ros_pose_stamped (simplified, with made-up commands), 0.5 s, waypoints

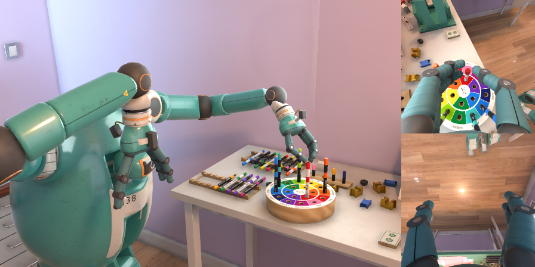R 303 -189 334, 0 0 -100, 18 98 -1, 126, tips 0 -75 146, 12 74 147, -12 74 147. L 502 428 195, 58 -43 -69, -57 -82 3, 14, tips 0 16 145, 12 -13 146, -12 -17 147. Base. Camera 829 -924 764, -44 84 -33, 89 45 -5
right_pose: {position: {x: 0.3026, y: -0.1889, z: 0.3342}, orientation: {x: -0.089, y: -0.996, z: 0.002, w: 0.001}}
right_gripper: {position: 0.1261}
right_thumb: {thumb_x: 0.0000, thumb_y: -0.0749, thumb_z: 0.1456}
right_index: {index_x: 0.0115, index_y: 0.0736, index_z: 0.1467}
right_middle: {middle_x: -0.0115, middle_y: 0.0736, middle_z: 0.1467}
left_pose: {position: {x: 0.5019, y: 0.4276, z: 0.1946}, orientation: {x: 0.879, y: -0.270, z: 0.370, w: 0.131}}
left_gripper: {position: 0.0140}
left_thumb: {thumb_x: 0.0000, thumb_y: 0.0160, thumb_z: 0.1451}
left_index: {index_x: 0.0115, index_y: -0.0131, index_z: 0.1461}
left_middle: {middle_x: -0.0115, middle_y: -0.0170, middle_z: 0.1469}
base: {forward: 0.0000, left: 0.0000, turn_left: 0.000}

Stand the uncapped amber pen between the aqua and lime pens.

right_pose: {position: {x: 0.3024, y: -0.1890, z: 0.3344}, orientation: {x: -0.088, y: -0.996, z: 0.003, w: 0.002}}
left_pose: {position: {x: 0.4363, y: 0.4454, z: 0.2198}, orientation: {x: 0.928, y: -0.102, z: 0.310, w: 0.180}}
left_gripper: {position: 0.0161}
left_thumb: {thumb_x: 0.0000, thumb_y: 0.0169, thumb_z: 0.1450}
left_index: {index_x: 0.0115, index_y: -0.0153, index_z: 0.1461}
left_middle: {middle_x: -0.0115, middle_y: -0.0160, middle_z: 0.1469}
